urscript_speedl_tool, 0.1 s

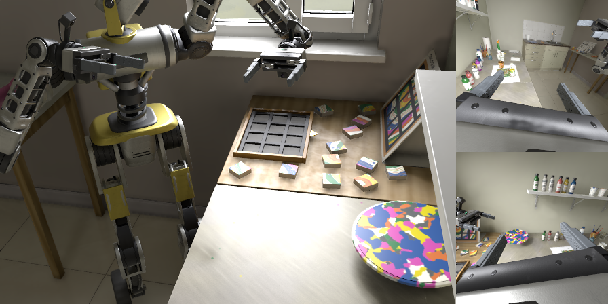R -245 414 962, 94 7 -34, -31 -31 -90, 110. L 72 527 1100, -47 13 -87, -87 10 49, 110. Base. Camera 946, -3 56 83, 100 6 0

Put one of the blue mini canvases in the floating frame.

speedl(in_tool([0.000, 0.000, 0.000, 0.00, 0.00, 0.00]), a=5) # right
rq_move(0) # right
speedl(in_tool([-0.069, 0.017, -0.019, 0.05, -0.27, -0.09]), a=5) # left
rq_move(79) # left
set_base([0.000, 0.000, 0.00])
